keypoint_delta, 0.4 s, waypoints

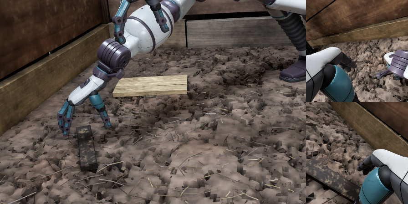R -266 519 1039, -3 100 -5, -96 -5 -27, 117, tips 22 -11 153, 30 127 154, 6 128 154. L -48 212 984, 0 100 0, 86 0 50, 119, tips 21 14 152, 30 -130 154, 6 -130 154. Camera 584, -4 40 92, 100 9 0

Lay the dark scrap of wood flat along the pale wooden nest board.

R501531511474500492525502509t500516501i500486500m500486500 L500500500
